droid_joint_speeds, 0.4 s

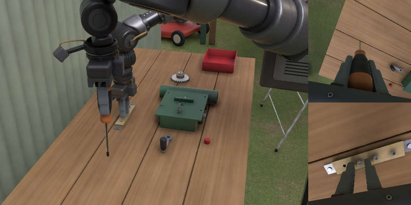R joints 80 -11 -113 45 -68 8 -30, 584 2 28, 0 0 -100, -1 -100 0, 20. L joints 131 53 -127 117 -76 19 -14, 451 391 293, 0 0 -100, 30 -95 0, 29. Torso joints 802. Base. Camera 98 1060 721, 29 -82 -49, -94 -33 -1

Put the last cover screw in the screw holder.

[0.21, 0.15, 0.15, 0.43, -0.15, -0.05, 1.60, 0.82, 0.00, 0.00, 0.00, 0.00, 0.00, 0.00, 0.00, 1.00, 0.002, 0.000, 0.000, 0.000]
